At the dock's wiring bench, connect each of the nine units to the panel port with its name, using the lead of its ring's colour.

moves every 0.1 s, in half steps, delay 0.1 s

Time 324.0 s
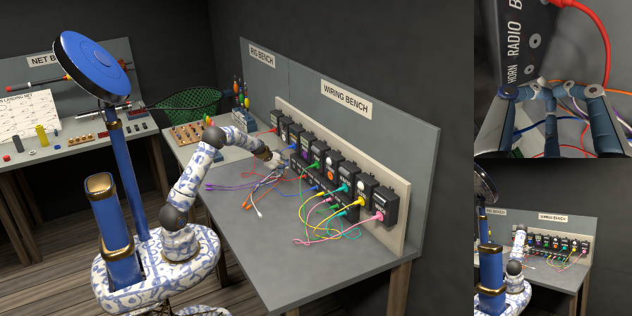C529 R531766685547578542419557484001t500491630i509502634m492501634e461674603

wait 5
Rt500509494
hold
R502502502
R506502504500500498500
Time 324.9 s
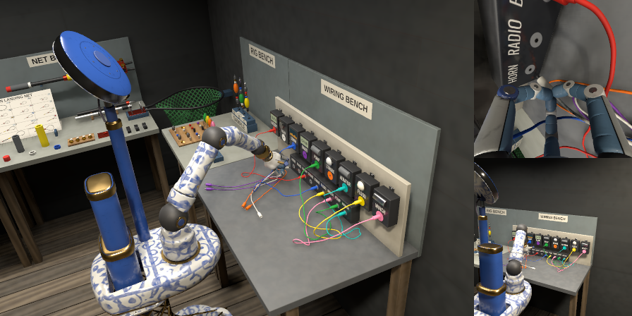C529 R531766685547578542419557485001t500491630i509502634m492501634e461675604

R510502504
R510502504500500498500
R510500504
R508500506500500498500
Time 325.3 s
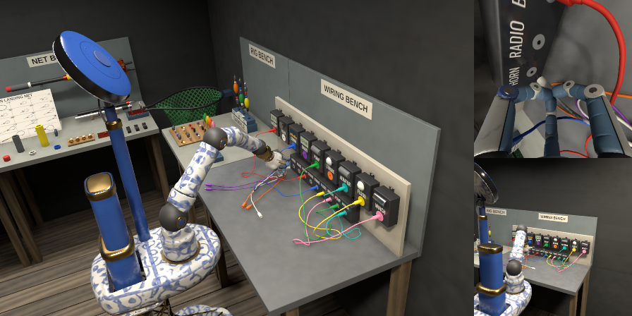C529 R533767687548577542420558485001t500491630i509502634m492501634e461676605

R508500504
R510500504i480492482
R510500504
R510500504
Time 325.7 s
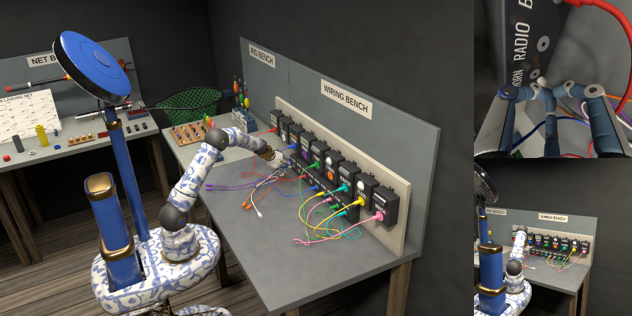C529 R535767688548577542420558485001t500492630i509502634m492501634e463677605

R508500504
R508498502
R510500503t500509494
R512500503
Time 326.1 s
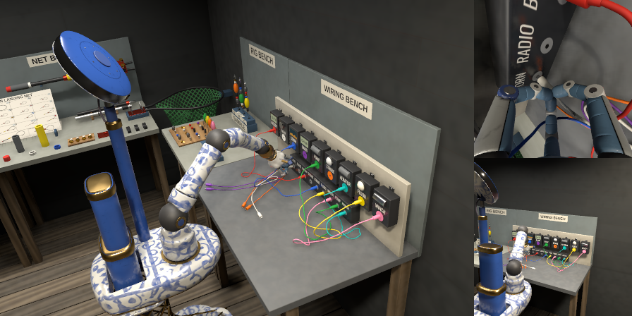C529 R537767688548577542420558485001t500492630i509502634m492501634e464679605

R512500503
R514500505
R516500505
R516500505
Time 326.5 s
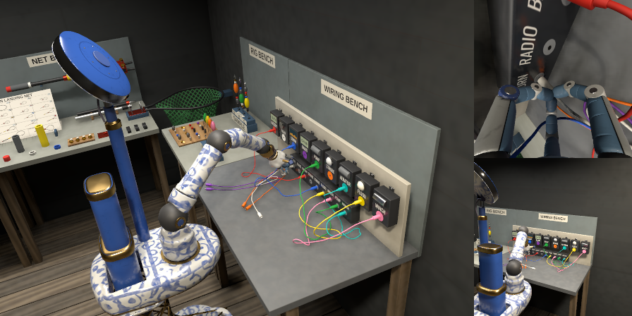C529 R538767689548577542420558485000t500493630i509503634m492502634e465680605

R518502507
R518502507
R520502507t500508494
R522502507i479489482
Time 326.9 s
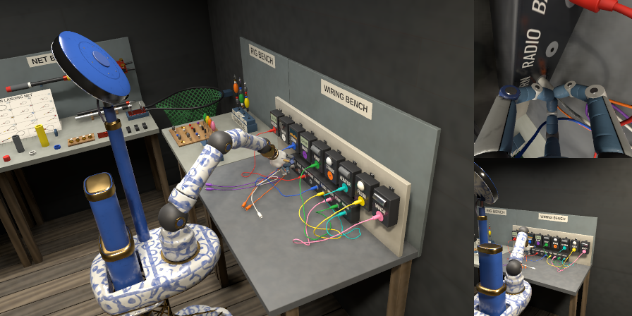C529 R539767689548577542420558484001t500494629i509504634m492503634e466681606

R526502509
R528502509
R502504500
R502504500t500506495
